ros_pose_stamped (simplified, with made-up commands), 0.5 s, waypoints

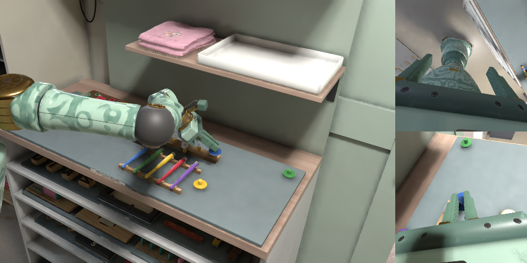R 246 -734 954, -6 -75 -66, -100 9 0, 12. L 349 -2 1213, 0 0 -100, 0 -100 0, 110. Base. Camera -735 -529 1609, 84 -13 -52, -12 -99 5
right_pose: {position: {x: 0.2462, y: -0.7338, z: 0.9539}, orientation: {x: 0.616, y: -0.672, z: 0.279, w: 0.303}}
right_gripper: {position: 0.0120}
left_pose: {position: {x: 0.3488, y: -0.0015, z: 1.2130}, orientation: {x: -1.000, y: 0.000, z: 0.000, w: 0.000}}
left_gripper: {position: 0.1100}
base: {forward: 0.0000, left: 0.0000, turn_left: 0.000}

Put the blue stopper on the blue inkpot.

right_pose: {position: {x: 0.3614, y: -0.5836, z: 0.9871}, orientation: {x: 0.656, y: -0.631, z: 0.300, w: 0.287}}
right_gripper: {position: 0.0000}
left_pose: {position: {x: 0.3489, y: -0.0015, z: 1.2131}, orientation: {x: -1.000, y: -0.001, z: 0.000, w: 0.000}}
base: {forward: -0.0001, left: -0.0002, turn_left: 0.000}
